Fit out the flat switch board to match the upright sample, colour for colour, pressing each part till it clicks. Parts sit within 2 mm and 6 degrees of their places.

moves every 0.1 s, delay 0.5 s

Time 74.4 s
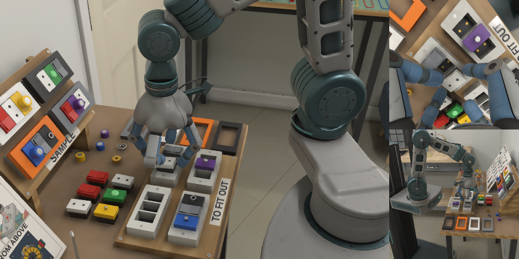C536 R482638409501600500477500403048t500467629i533500658m500534627r468500657e545539415

R497517500i481500495
R498515500
R496513501
hold
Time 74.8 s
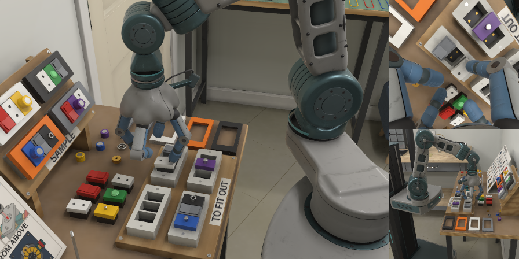C536 R476637410501600500478500403048t500467629i541500660m500534627r468500657e539540415

hold
hold
R494498501
R494487502
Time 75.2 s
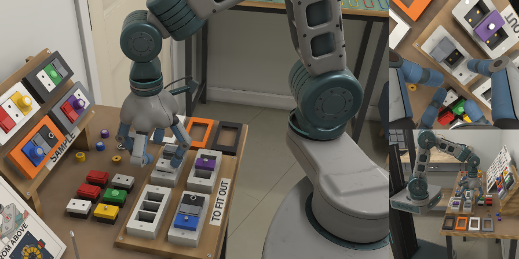C536 R476641410503600499478500402048t500467629i543500658m500534627r468500657e537540415

R492486502
R490492502
R493500501
R495503501
